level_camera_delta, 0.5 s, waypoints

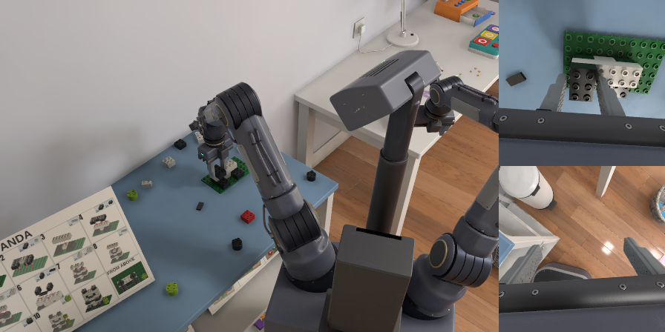R 490 974 1182, -1 92 39, 100 1 2, 110. L -141 1129 1199, 0 100 0, 70 0 72, 40. Base. Camera 1193, -2 68 73, 100 3 0

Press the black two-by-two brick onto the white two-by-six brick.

R500500500500500500500 L496479506501500501501 B500500500
